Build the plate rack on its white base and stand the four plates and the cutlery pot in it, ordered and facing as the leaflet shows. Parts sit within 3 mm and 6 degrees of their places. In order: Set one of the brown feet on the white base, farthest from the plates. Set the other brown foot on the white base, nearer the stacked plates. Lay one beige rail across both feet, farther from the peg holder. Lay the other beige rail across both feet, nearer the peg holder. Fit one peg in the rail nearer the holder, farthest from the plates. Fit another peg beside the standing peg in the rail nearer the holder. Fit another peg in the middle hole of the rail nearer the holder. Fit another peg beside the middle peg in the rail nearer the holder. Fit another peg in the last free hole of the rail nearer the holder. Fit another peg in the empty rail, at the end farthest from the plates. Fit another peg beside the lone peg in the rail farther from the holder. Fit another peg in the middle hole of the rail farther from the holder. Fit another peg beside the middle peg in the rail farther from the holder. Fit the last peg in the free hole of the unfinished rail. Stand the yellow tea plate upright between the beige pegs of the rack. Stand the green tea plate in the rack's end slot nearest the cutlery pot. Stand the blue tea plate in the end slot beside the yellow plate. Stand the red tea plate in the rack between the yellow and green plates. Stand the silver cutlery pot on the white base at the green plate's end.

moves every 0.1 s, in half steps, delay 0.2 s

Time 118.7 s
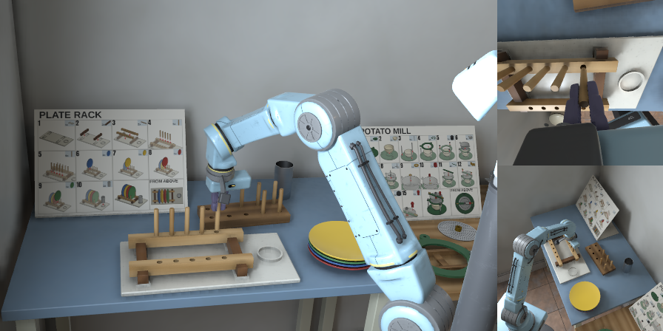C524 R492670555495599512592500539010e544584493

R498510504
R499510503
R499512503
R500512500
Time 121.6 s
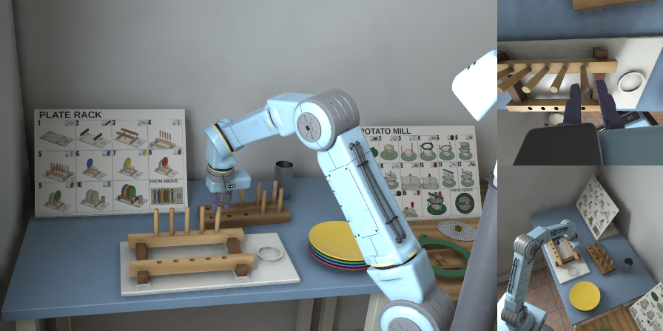C524 R493666556495599512592500540021e546583493

R557500577493500497500
R556506576494500499500
R556510576493500497500
R557512577493500497500
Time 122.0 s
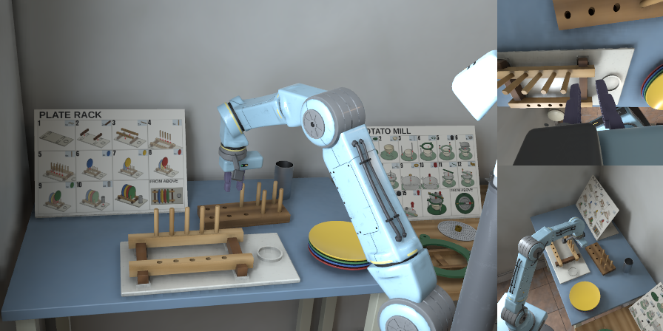C524 R503661570497600507592500540021e548586503

R557510577493500497500
R552512573493500497500
R548524567494500499500
R540534553494500499500
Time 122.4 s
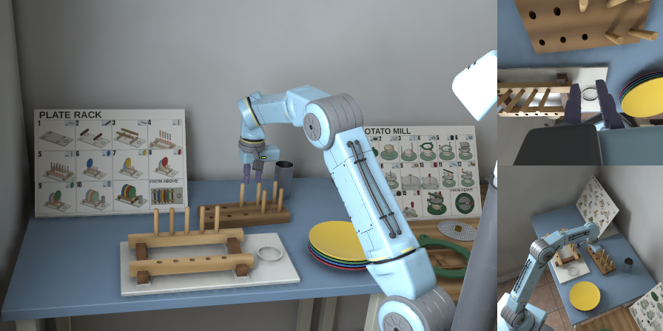C524 R515663587499600502592500540021e551594516

R524536532
R508534514
R502520503
hold
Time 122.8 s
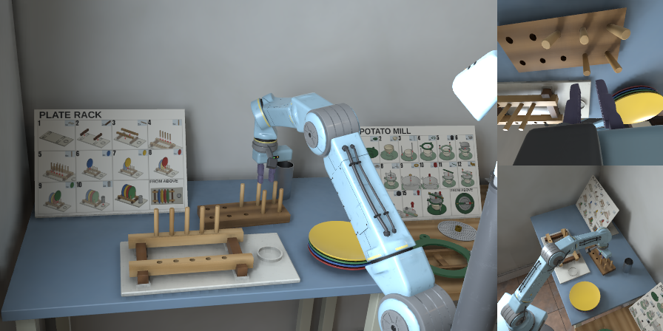C524 R522671597500600499592500540021e552601524

hold
R499504498
R501524497
R502546499502502499500
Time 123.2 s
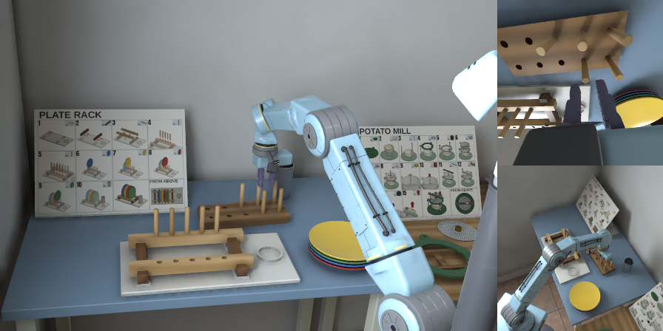C524 R522672597500600499592500540021e552601524

R503554501
R506546501
R504528500
hold
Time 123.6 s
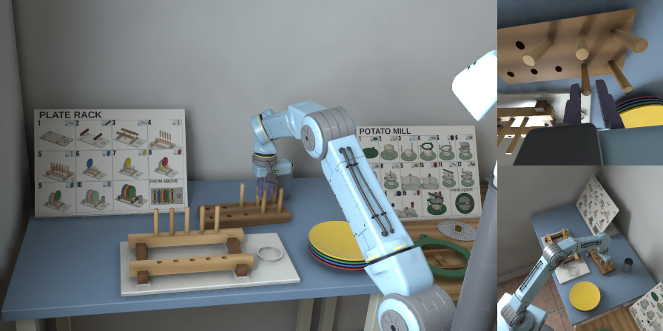C524 R523683597501600500592500539021e551603525

hold
R500498500500500500479
hold
hold
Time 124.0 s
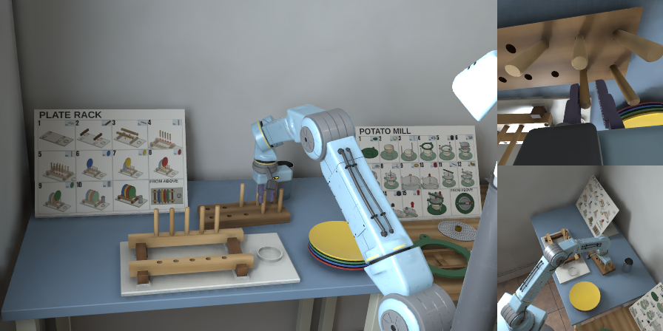C524 R523684597501600500592500539021e551603526

hold
hold
hold
R500496500
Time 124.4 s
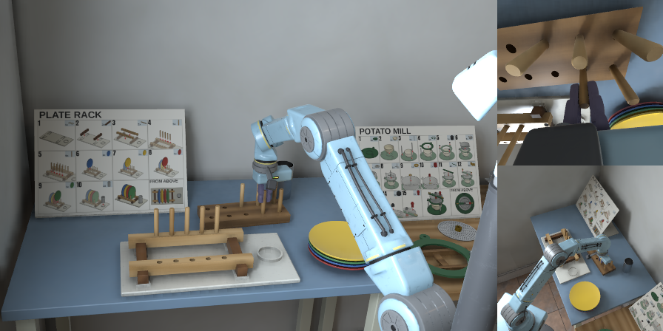C524 R523684597501600500592500539010e551603526

R500478500
R500456500
R500434500
R499418498
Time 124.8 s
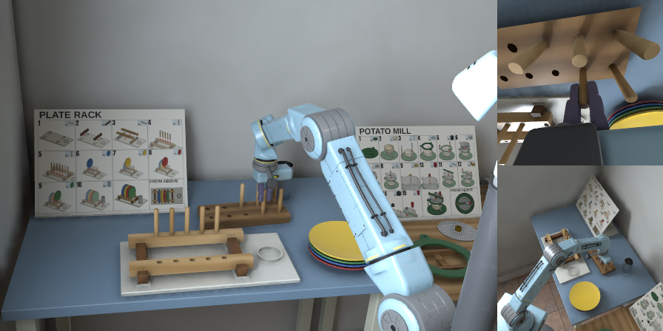C524 R523679597501600500592499539010e551602525

R497406495
R491402489
R477412470
R462434450
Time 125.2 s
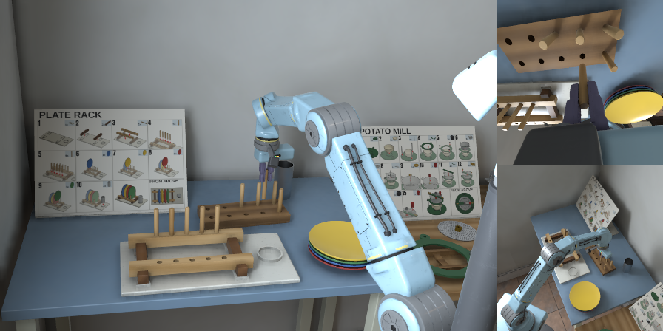C524 R522662596500600500592500539010e553597521

R447456434
R439478425
R436494420
R436500420
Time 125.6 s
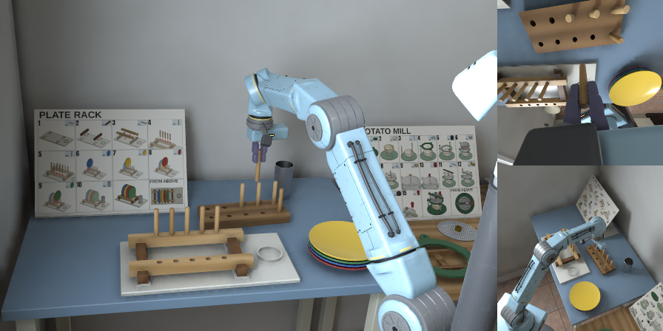C524 R512649582501600500592499539010e551590511

R436500420
R437500421
R436500420
R436500420
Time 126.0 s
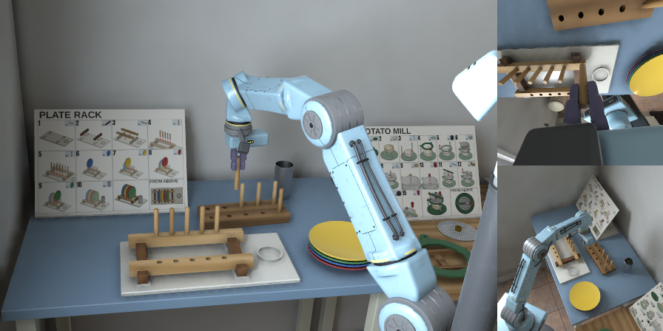C524 R500649567501600500592499539010e547586500

R436500420
R437500421
R437498421
R436500420
